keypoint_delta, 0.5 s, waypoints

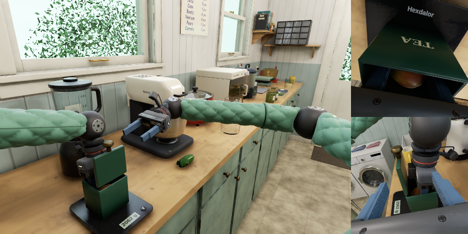R -129 274 621, -59 21 -78, -80 0 60, 73. L -210 425 535, 18 97 -13, 60 0 80, 55. Camera 497, 0 32 95, 100 -1 0

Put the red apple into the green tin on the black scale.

R499501502 L501507499493501493504501508
